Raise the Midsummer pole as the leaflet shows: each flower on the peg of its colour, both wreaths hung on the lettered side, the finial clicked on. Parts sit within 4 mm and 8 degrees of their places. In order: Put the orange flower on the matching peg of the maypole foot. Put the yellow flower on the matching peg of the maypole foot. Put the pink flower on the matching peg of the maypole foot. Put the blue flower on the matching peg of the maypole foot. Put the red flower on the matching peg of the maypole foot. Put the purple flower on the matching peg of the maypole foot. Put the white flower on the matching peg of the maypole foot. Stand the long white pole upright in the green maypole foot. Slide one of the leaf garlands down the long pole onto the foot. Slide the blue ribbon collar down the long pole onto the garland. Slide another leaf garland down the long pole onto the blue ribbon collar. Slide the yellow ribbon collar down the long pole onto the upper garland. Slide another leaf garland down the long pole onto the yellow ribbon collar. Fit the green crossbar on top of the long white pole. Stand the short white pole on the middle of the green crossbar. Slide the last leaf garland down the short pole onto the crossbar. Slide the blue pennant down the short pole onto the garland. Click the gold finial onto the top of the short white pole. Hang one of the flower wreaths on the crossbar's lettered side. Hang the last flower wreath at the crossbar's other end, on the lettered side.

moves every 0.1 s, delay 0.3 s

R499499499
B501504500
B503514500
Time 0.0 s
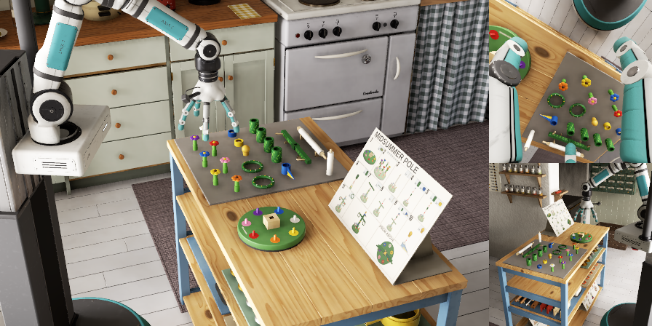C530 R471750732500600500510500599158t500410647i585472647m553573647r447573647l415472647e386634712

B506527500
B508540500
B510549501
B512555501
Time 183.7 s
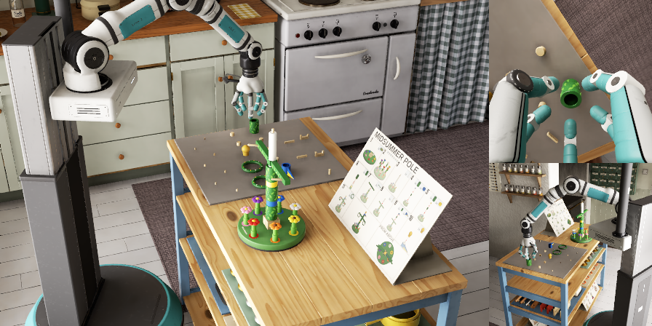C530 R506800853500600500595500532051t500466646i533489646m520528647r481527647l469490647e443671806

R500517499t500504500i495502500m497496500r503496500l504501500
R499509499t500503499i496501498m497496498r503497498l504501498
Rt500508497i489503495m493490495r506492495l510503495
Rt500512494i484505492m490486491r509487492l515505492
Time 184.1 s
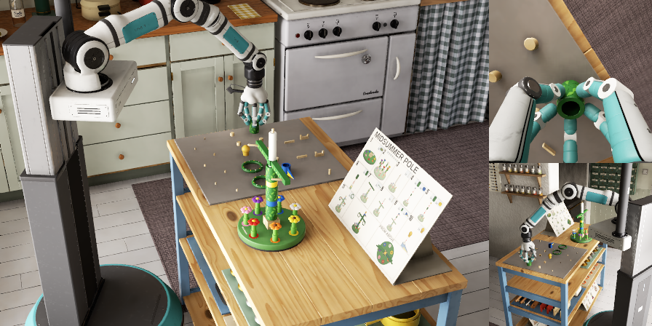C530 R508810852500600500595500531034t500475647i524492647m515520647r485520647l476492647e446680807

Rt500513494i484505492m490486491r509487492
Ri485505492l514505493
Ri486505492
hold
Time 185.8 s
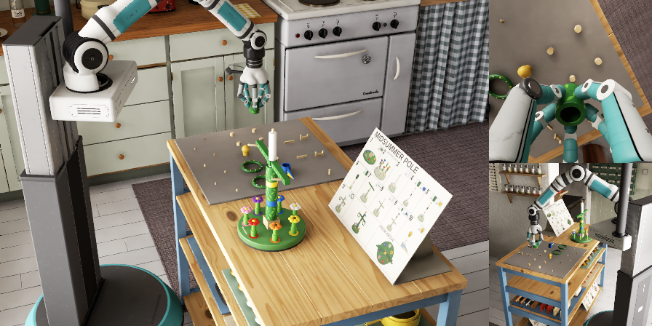C530 R508778828500600501595499531029t500477646i521493645m513519646r487518645l479493645e439649791

R499473453
R499473453r507487493
R500473452
R500473452
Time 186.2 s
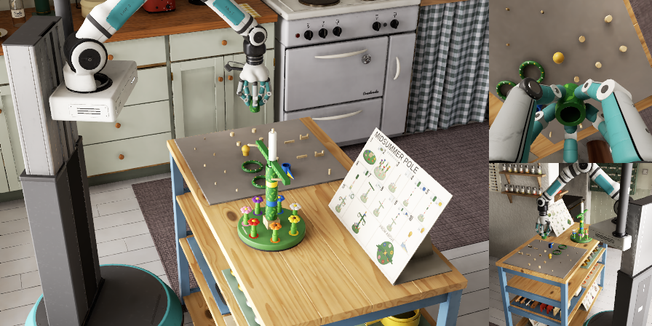C530 R508766807500600501595499531029t500477646i521493645m513519646r487518645l479493645e434638779

R500473453
R500473453
R499473452
R499473452
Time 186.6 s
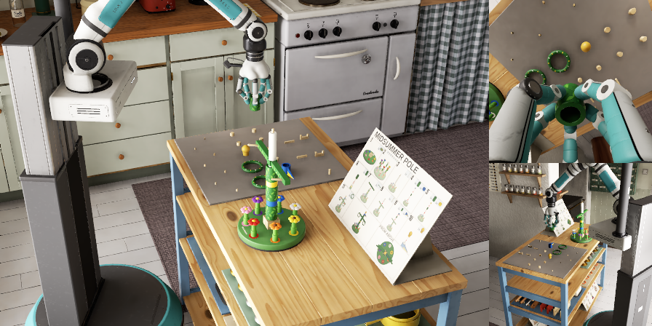C530 R507754786500600501595499532029t500477646i521493645m513519646r487518645l479493645e428630769

R500473453
R500473453
R500473453
R500473452
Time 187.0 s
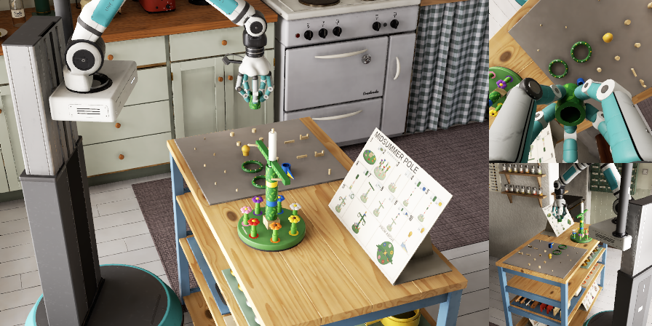C530 R507743766500600500595500532029t500477646i521493645m513519646r487518645l479493645e421624760

R500473452
R500474453
R500475452
R502477451
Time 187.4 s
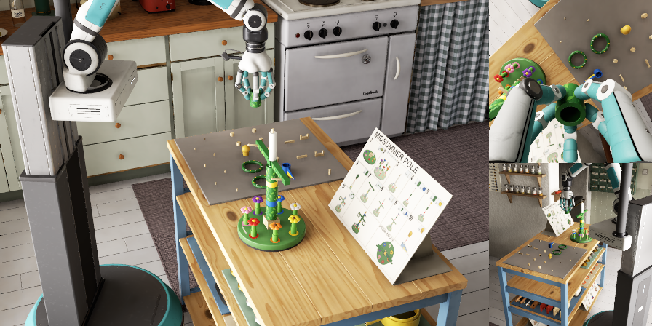C530 R507731745500600500595500532029t500477646i521493645m513519646r487518645l479493645e416622753

R505482450
R509487449t500513493i487505493m493485491l513505493
R513493448
R515498449
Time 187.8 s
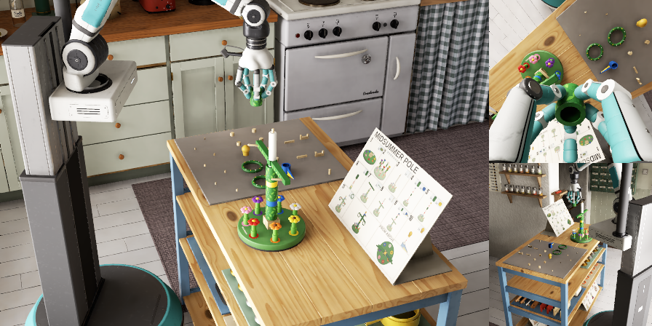C530 R507721723500600500595500532029t500477646i521493645m513519646r487518645l479493645e415622747

R516501451
R515502455
R511501465
R507500477
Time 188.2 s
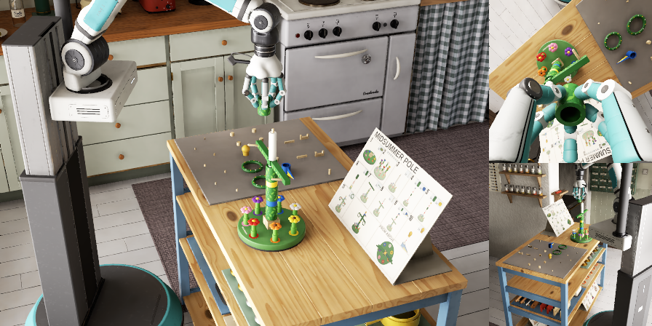C530 R514720700500600500595500532029t500477646i521493645m513518646r487518645l479493645e423629737

R503500489
R500499497
hold
hold
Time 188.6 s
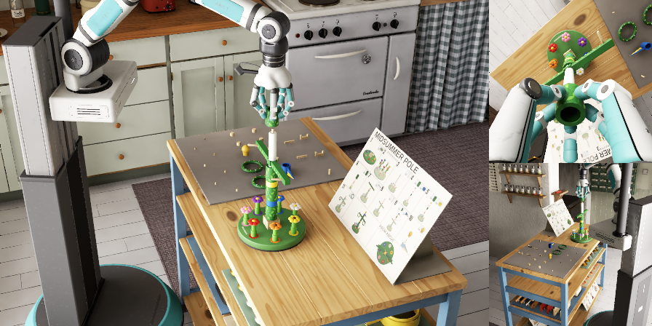C530 R517721689500600500595500531029t500477646i521493645m513519646r487518645l479493645e428634732

hold
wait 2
R499500501
hold
hold
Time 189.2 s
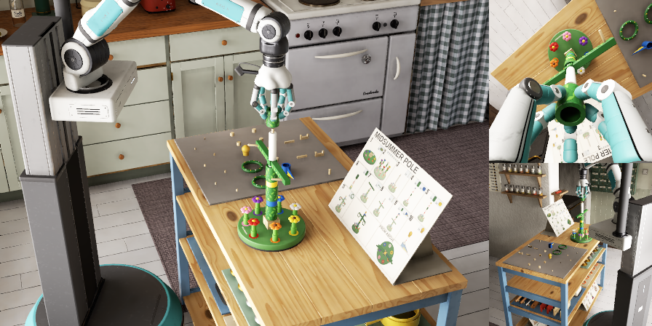C530 R517721689500600500595500531029t500477646i521493645m513518646r487518645l479493645e428634732

hold
R499508500500500501500
R499517500500500502500m493484491r507488494
R499519500
R499516499
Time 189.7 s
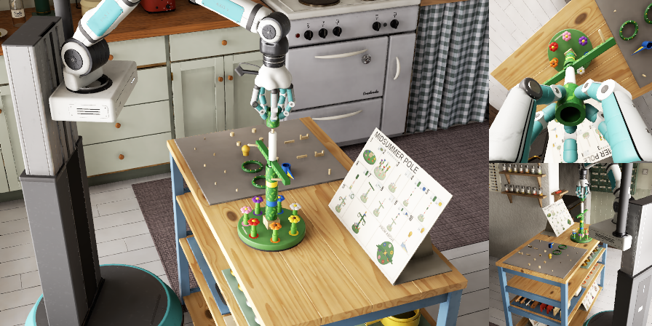C530 R517721689500600500595500531029t500477646i521493645m513518646r487518645l479493645e428634732

R498520499
R498525500
R499530500
R499532500
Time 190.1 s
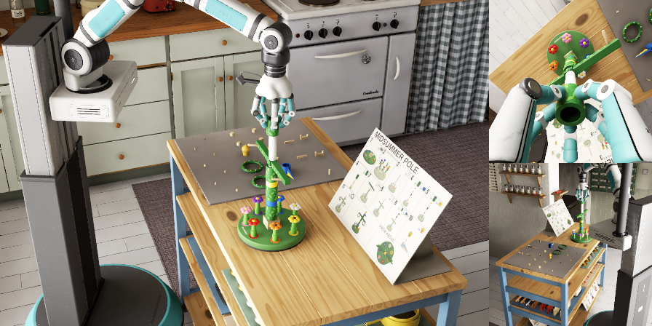C530 R517730689498600500595502531029t500477646i521493645m513518646r487518645l479493645e431637731

R499528500
R498521500500500500500
R498511500
hold
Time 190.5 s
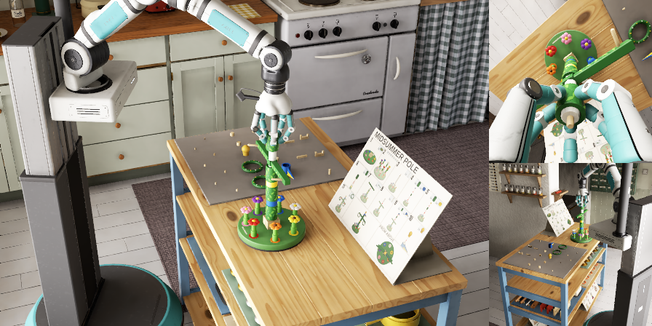C530 R517744689498600500595502531029t500477646i521493645m513518646r487518645l479493645e434641729

hold
hold
R499500500t500507497i493503497m496492496r503494497l507503497
Rt500499500i499500500m500499500r500499500l501500500
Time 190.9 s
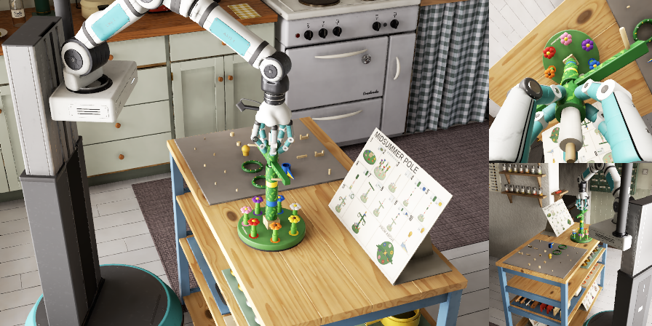C530 R517748689498600500595502531029t500477646i521493645m513518646r487518645l479493645e435642729

R499500500i501500500m501500500r500501500l499500500
Rm501500500
Rt500500499i501500499m500500499r499501499l499500499
R499498500t500499500m500501500r499501500
R499493500t500495500i505499500m503504500r496504500l495498500
